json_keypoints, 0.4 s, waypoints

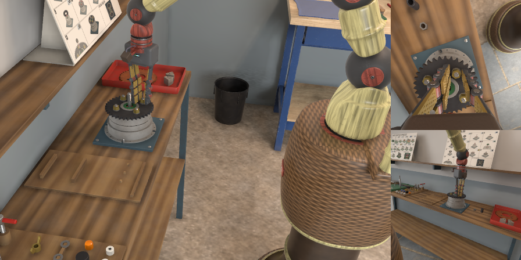R 656 -41 121, 0 0 -100, -96 29 0, 24. Base. Camera 373 1166 800, 7 -84 -54, -99 -12 6
{"arm": {"points": [656.5, -41.9, 241.2, 677.6, -48.0, 121.2, 635.3, -35.0, 121.3]}, "base": [0.0, 0.0, 0.000]}

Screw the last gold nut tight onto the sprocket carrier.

{"arm": {"points": [655.0, -41.7, 241.2, 673.9, -29.0, 121.4, 637.4, -54.1, 121.1]}}
